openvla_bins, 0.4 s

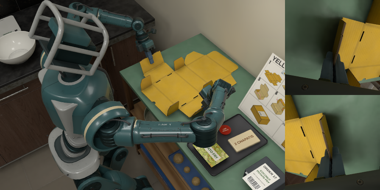R 283 54 1509, -15 39 91, 57 79 -24, 2. L 45 -178 1747, 33 83 45, 49 26 -83, 2. Base. Camera 1243, -10 -66 -74

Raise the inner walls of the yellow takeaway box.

122 120 129 96 147 114 0 132 130 119 159 109 140 0 128 128 128
